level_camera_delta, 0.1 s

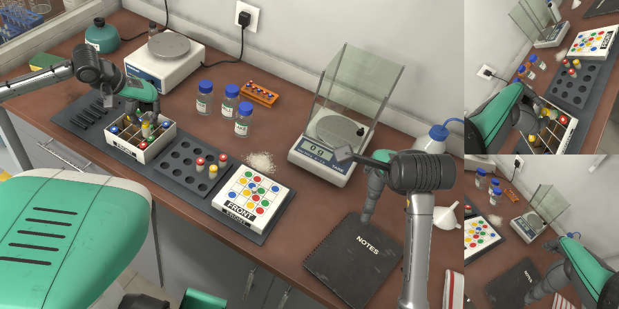R 306 586 429, 1 100 0, 30 0 95, 96, tips 15 -12 123, 21 106 124, 4 106 125, -13 107 122, -28 104 102. L -158 702 700, -2 100 3, -90 0 -45, 7, tips 15 -30 124, 16 -61 125, 7 -44 65, -10 -41 57, -21 -40 52. Base. Camera 1724, 6 76 65, 100 -8 0

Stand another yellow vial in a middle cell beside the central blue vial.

R500500500 L467501528502504501493t502488496i502512496m500499498r500499499l500500500 B500500500
